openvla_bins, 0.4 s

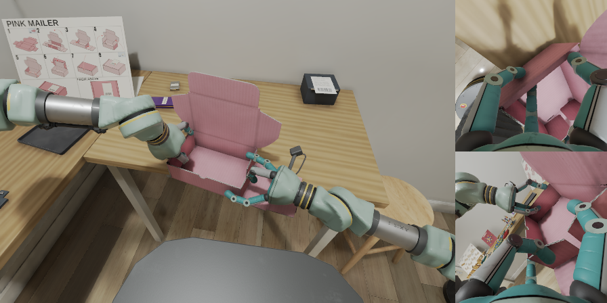R 29 45 564, -88 -34 34, 11 55 83, 95, tips 0 27 99, 65 31 146, -58 33 146. L -136 7 654, 16 31 94, 35 -91 24, 47, tips 0 70 145, 16 -10 148, -5 -1 143. Base. Head 8 48. Camera 1342, 0 -67 -74

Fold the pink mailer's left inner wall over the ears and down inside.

128 128 128 128 128 128 183 128 127 128 129 129 129 128 128 128 128 129 128 128 128 128 58 128 131 128 136 134 130 128 128 128 128 128 128 128 128
